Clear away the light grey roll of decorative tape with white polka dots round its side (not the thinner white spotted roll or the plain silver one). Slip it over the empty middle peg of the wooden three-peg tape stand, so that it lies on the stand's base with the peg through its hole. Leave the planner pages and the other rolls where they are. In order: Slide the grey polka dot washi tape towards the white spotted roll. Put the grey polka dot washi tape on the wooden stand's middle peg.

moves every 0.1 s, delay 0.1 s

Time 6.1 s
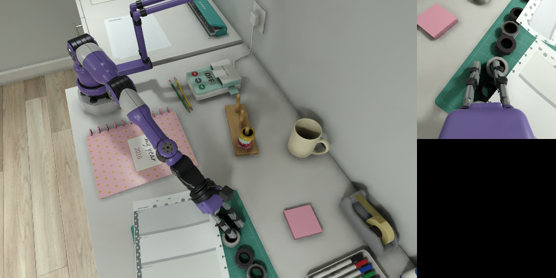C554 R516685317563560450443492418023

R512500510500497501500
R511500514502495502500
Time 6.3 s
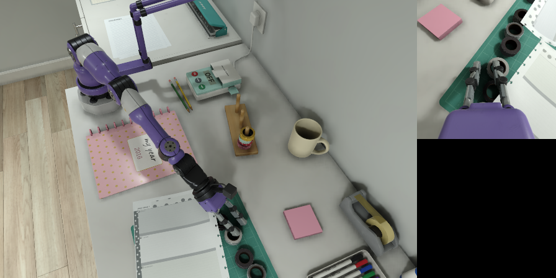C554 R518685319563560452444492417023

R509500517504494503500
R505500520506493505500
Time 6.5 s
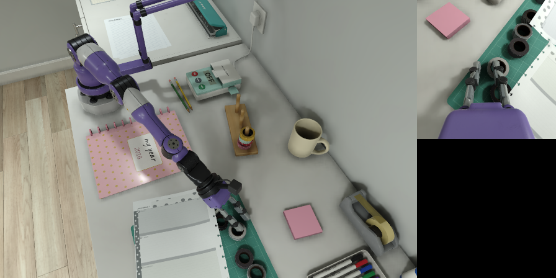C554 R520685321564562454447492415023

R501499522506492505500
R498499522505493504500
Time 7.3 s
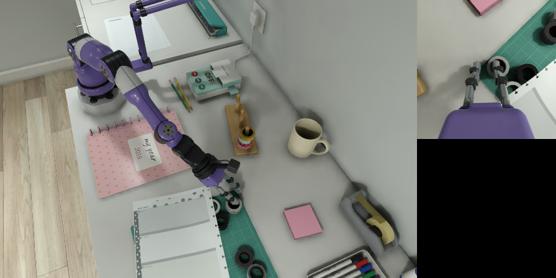C554 R517684340565572474464499407023

R496499508501498500500
R499493503
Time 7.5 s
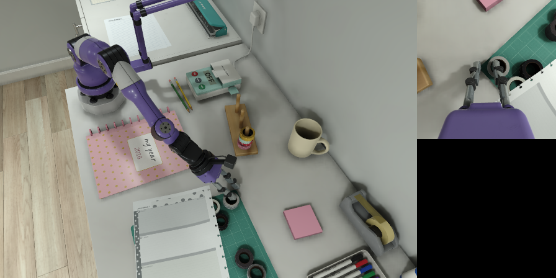C554 R515684343566572476466500406023

R500489499501500501528
R498492494502501506500
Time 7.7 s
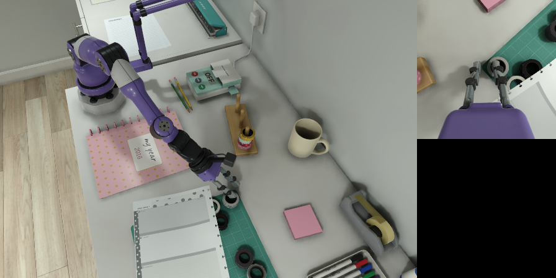C554 R515682343565572477467500406023

R496496490504502510500
R496498489505502512500
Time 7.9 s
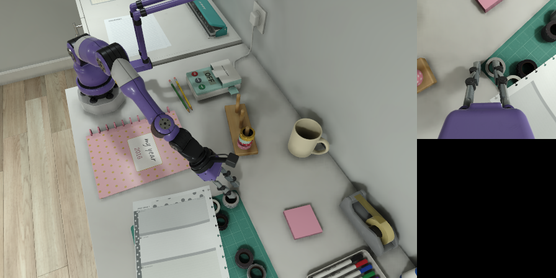C554 R515681342561576478466500406027

R495499489504502512500
R497500494502502507500
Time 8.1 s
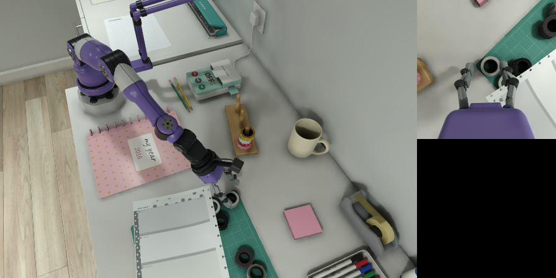C554 R514680339553582480464500407051

R499500498
R500500500500500501500
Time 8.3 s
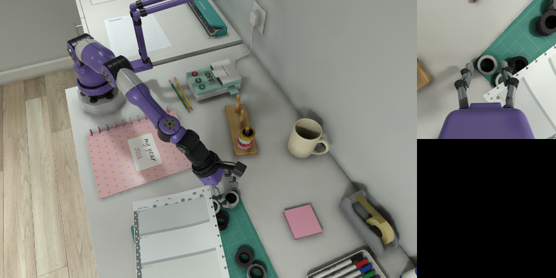C554 R513680338550585480463500407051

hold
hold
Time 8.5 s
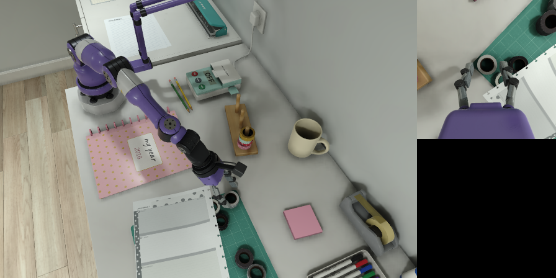C554 R513680338549585481463500407051

R499503500500499501500
R498506500501498502500
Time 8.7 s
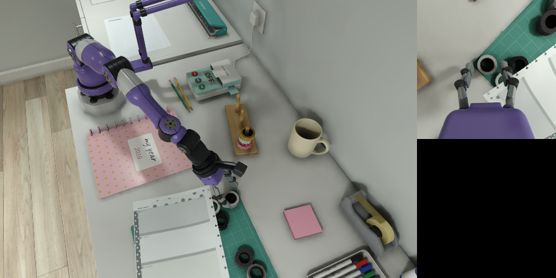C554 R513680338549585481463500407051

R498509500501498502500
R499511500
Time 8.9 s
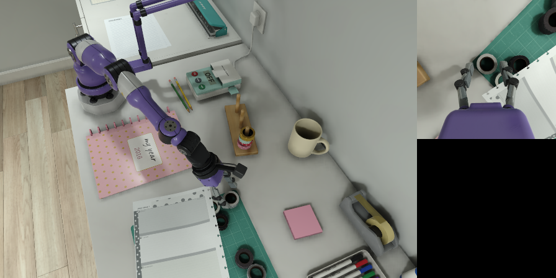C554 R513682338548586482465500406051

R500510500
R501507500
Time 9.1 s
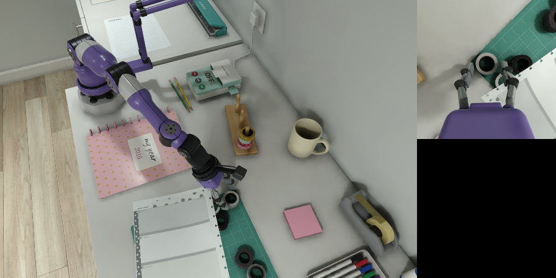C554 R512684338547586483466500406051

R500504500
hold
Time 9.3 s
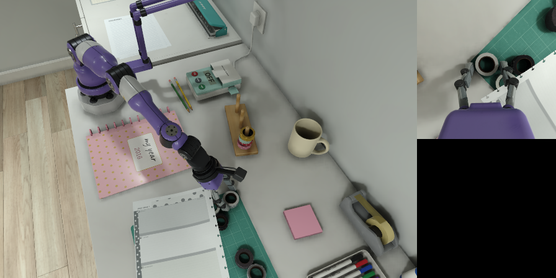C554 R513686338547586482466500406051

R500500500
hold
R500500500500500501491
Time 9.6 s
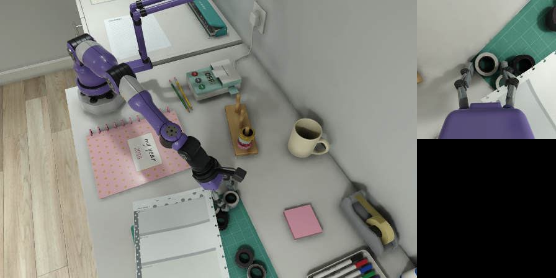C554 R512686338547586482465500406051

R500499500
hold
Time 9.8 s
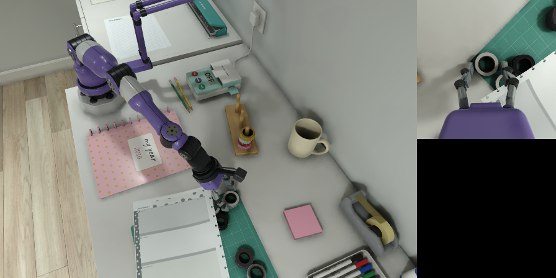C554 R512686338547587482465500406051

hold
hold
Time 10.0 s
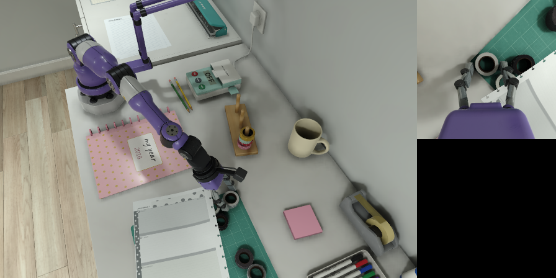C554 R512686338546587482465499406051

hold
R500501500501500500496
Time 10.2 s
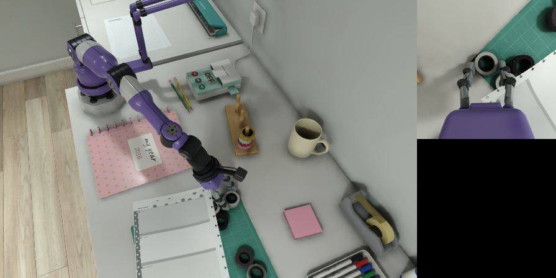C554 R512686338546587482465499406045

hold
R500500500500500500500
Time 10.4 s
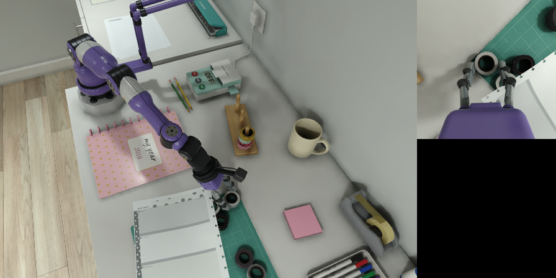C554 R513686338547587483466500406045

R500499500
hold
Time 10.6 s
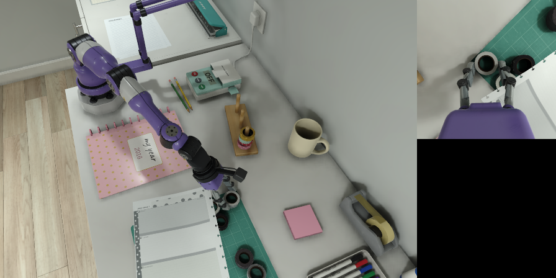C554 R513686338547587483466500406045

R500498500
hold
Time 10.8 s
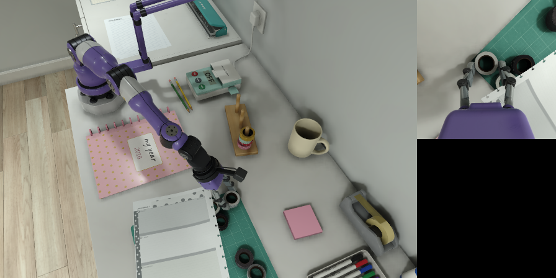C554 R513686338547587483466500406045

hold
hold
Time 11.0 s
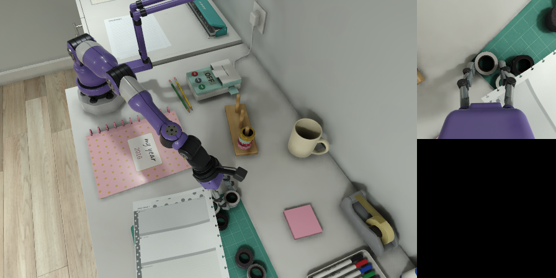C554 R513685338547587483466500406045

hold
R500497500
R500493501
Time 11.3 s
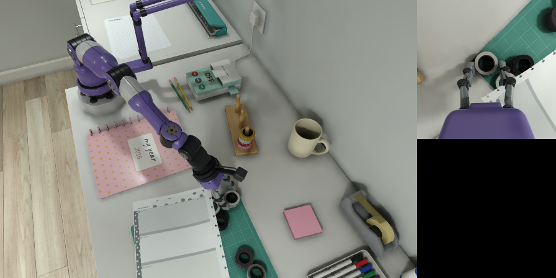C554 R513685338547587483466500406045

R500488503
R501484507500499500500
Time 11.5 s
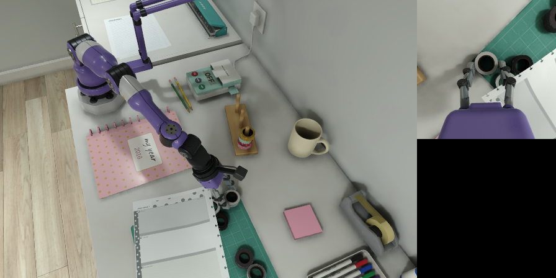C554 R513684338547587483466500406045

R503485513
R503487519500498500500
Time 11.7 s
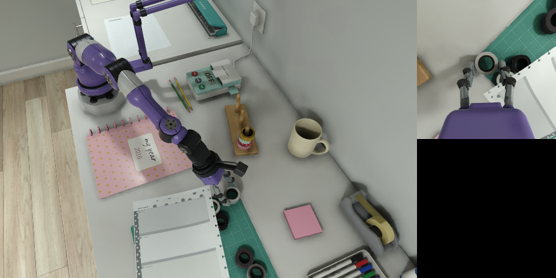C554 R513680340547587483466500406044

R503488521500497500500
R503489521500498501500
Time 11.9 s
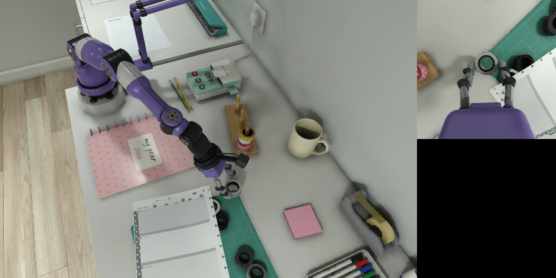C554 R513677344547587483467500406044

R504489521500498501500
R504489521500497500500
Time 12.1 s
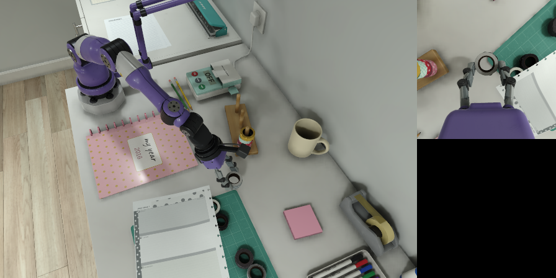C554 R514675349547587484469499405044

R503489520
R503488521500498500500
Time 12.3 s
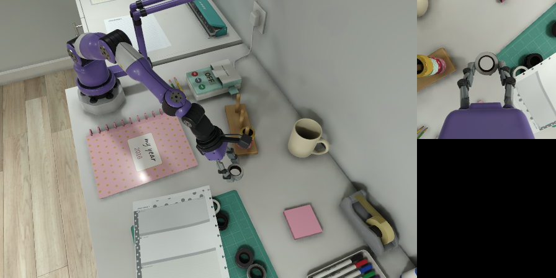C554 R515672353548587484471499404044

R504488521500497501500
R504489521
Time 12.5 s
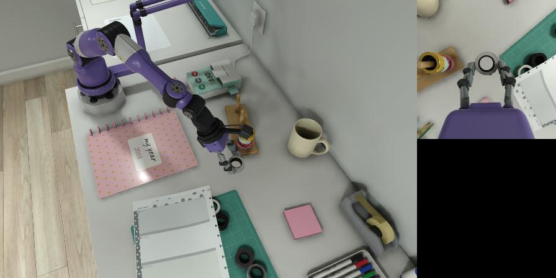C554 R516669358548586485472499404044

R504489520501498500500
R504489520501497500500
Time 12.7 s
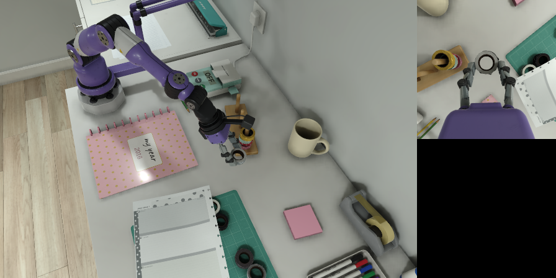C554 R516667363547587486474498404044

R504490521500497500500
R503491522500498500508
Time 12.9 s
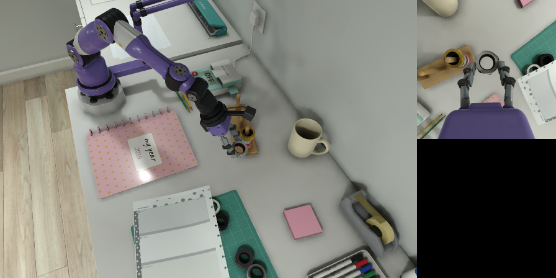C554 R517664367548587487476499403044

R504492523500498500500
R504494523500498500500
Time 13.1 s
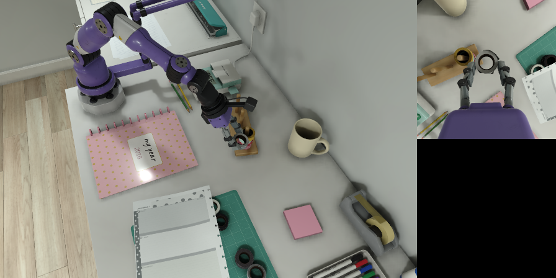C554 R518663371548587488477499403044

R504495523501497500500
R504497523501497500500
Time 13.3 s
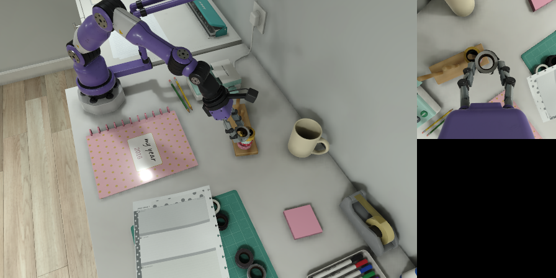C554 R519661377548587488479499402044

R504499523500497500500
R504499523500497500500
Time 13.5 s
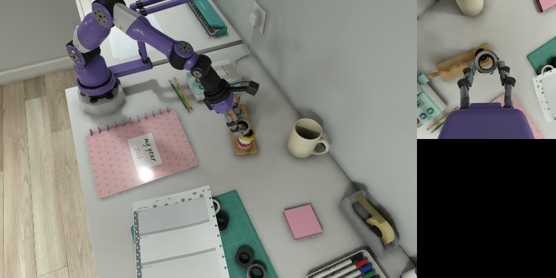C554 R520660382549587490481499402044

R504500524500496500500
R504501524500496500500
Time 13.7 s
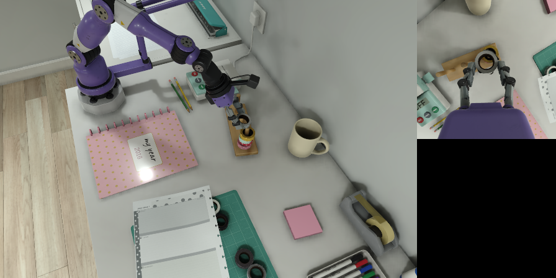C554 R521660388549587491484499401044

R504500522500496500500
R504500520500496500500
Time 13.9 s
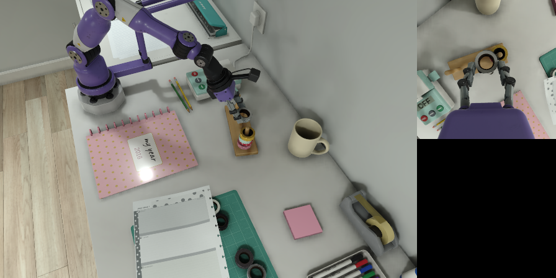C554 R522660393549587492486499401044

R503500515500497500500
R502501509500498500500
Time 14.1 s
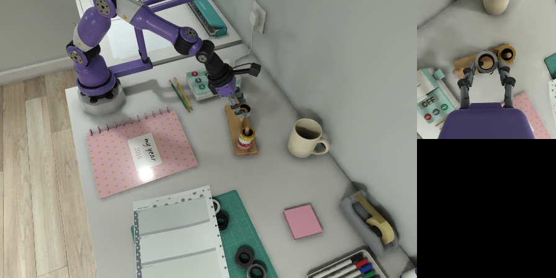C554 R522660398549587493489498401044

R501500504
hold
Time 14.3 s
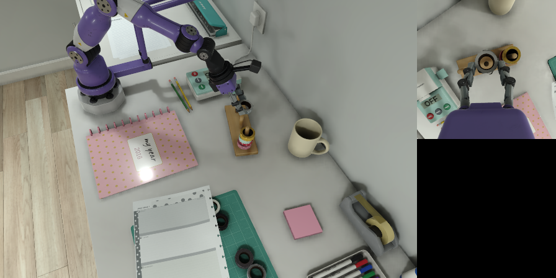C554 R523660400549587494491498400044

R500500500
hold
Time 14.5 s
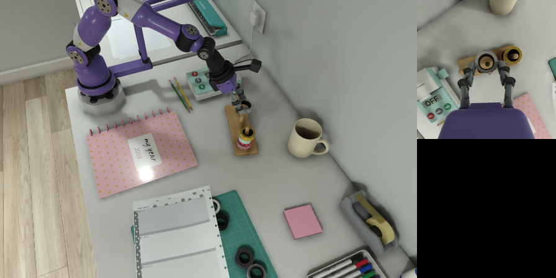C554 R523660400549587494491498400044

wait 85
R498501500499500499500
R495504500499500498500
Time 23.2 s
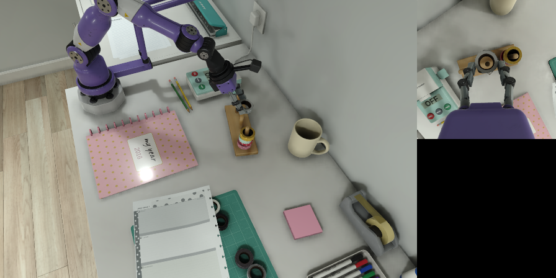C554 R523660400550587494491498400044

R496509500500500496500
R498515500500501494500
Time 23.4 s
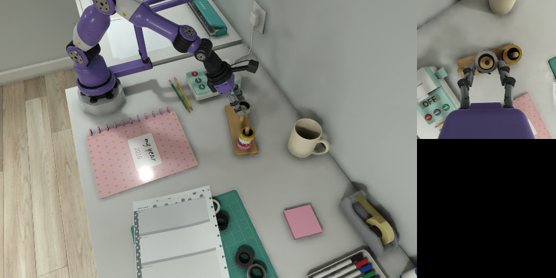C554 R522662400552585493491498400044

R498518500500501493500
R498519500500501493500
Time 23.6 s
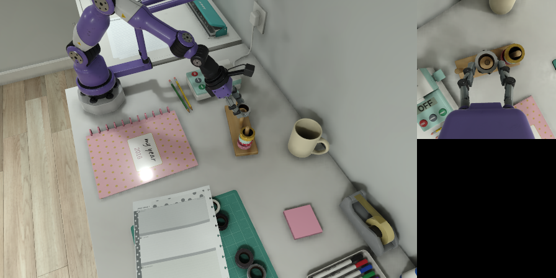C554 R522665400556583493490498400044

R499520500500501493500
R499520500501501493500
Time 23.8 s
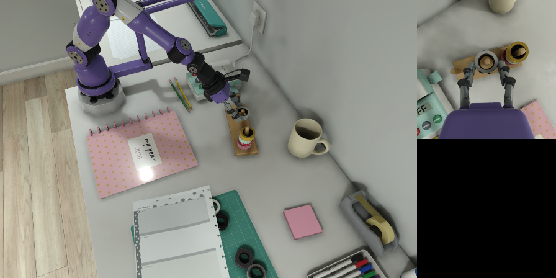C554 R521670400560579493489499401044

R499520500501501495500
R499520500
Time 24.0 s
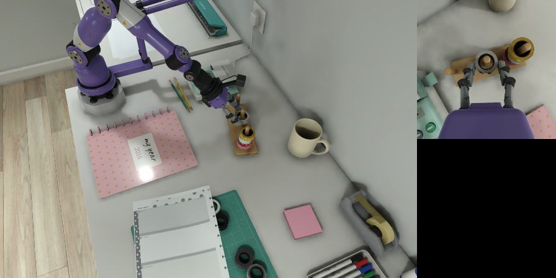C554 R521674400564576493488500401044

R500517500
R500514500
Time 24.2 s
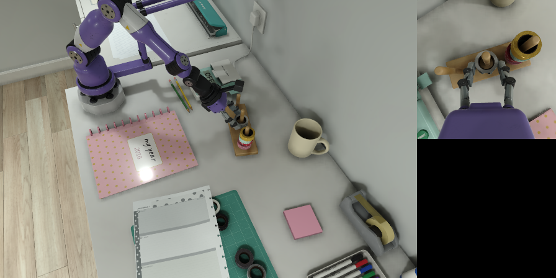C554 R521679400565576493488500401044

R500511500
R500507500
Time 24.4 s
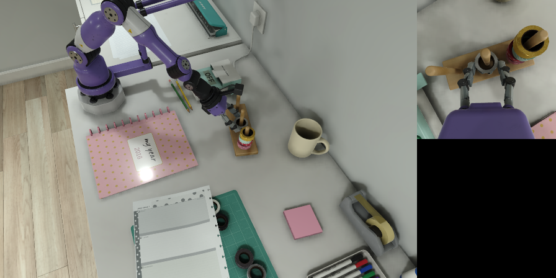C554 R521682400565576493488500401044

hold
hold
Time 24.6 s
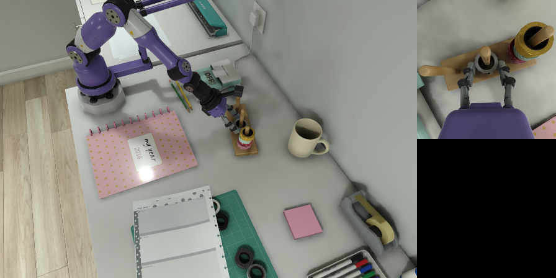C554 R521683400565576493488500401044

hold
R500500500500500499510
hold
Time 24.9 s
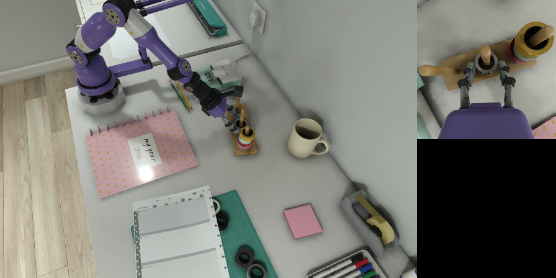C554 R521683400565576493488500401044

hold
hold
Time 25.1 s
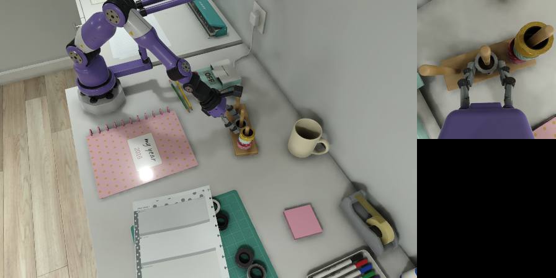C554 R521683400565575493488500401044

hold
hold
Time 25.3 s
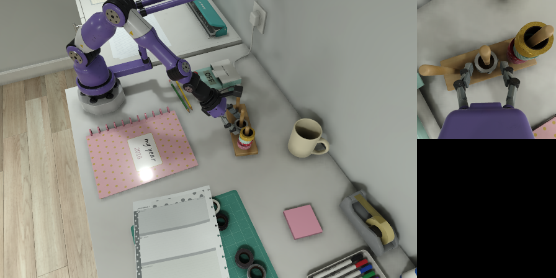C554 R521683400565575493488500401054

R500496500
R500490500
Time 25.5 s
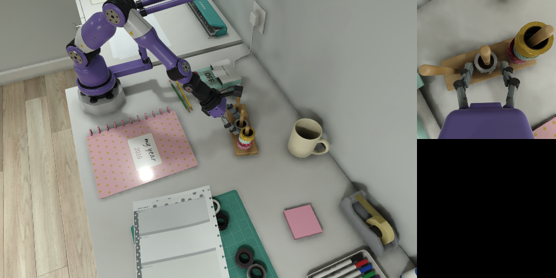C554 R521683400565575493488500401054

R500483500
R500477500
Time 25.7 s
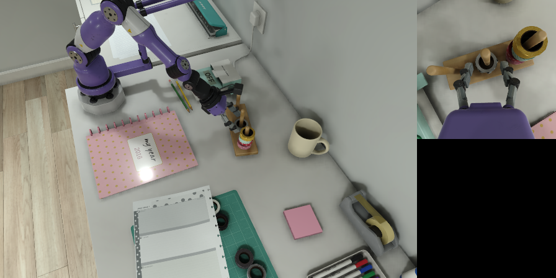C554 R521680400565575493488500401054

R500470500
R501464500
